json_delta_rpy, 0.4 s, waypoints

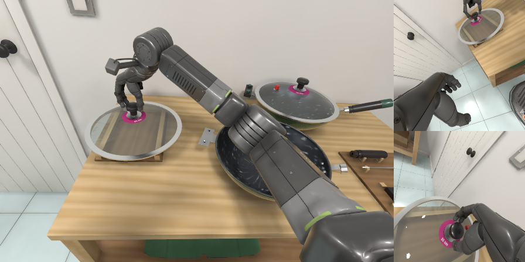R 678 -145 123, 0 0 -100, 93 38 0, 43, tips 9 17 125, 32 72 126, 12 78 125, -10 41 63, -22 41 57. L 422 240 202, -25 9 -96, -91 33 26, 67, tips 15 -6 124, 21 -88 126, 4 -87 125, -12 -88 122, -27 -87 110. Base. Head -30 33. Camera 138 -44 460, 65 -42 -64, -50 -87 7

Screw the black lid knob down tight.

{"right": {"position": {"x": 0.0, "y": 0.1, "z": 0.1}, "grip": 0.19, "thumb": {"thumb_x": 3.1, "thumb_y": 14.3, "thumb_z": -1.1}, "index": {"index_x": -2.7, "index_y": -10.1, "index_z": -1.0}, "middle": {"middle_x": 1.0, "middle_y": -9.7, "middle_z": -1.0}, "ring": {"ring_x": 0.0, "ring_y": 0.0, "ring_z": -0.7}, "little": {"little_x": 0.2, "little_y": 0.0, "little_z": 0.0}}, "left": {"position": {"x": -0.1, "y": -0.1, "z": 0.0}, "thumb": {"thumb_x": 0.1, "thumb_y": -0.5, "thumb_z": 0.0}, "index": {"index_x": 0.0, "index_y": -0.6, "index_z": -0.1}, "middle": {"middle_x": 0.0, "middle_y": -0.5, "middle_z": 0.0}, "little": {"little_x": -0.5, "little_y": -3.3, "little_z": -1.5}}, "base": {"forward": -0.1, "left": -0.1, "turn_left": 0.0}}
